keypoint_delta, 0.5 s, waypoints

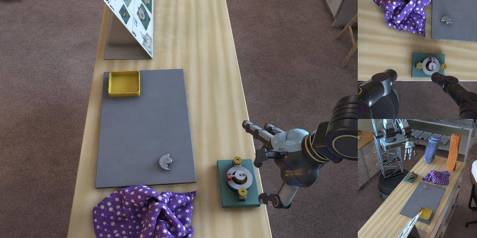R 206 717 379, -33 93 16, -4 -19 98, 61, tips 0 -48 176, 30 124 158, 0 35 178, -30 124 158. Camera 952, 1 80 60, 100 -2 0

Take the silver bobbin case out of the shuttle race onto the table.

R504564544456477565508490509t500511500i500501499m500498501r500501499
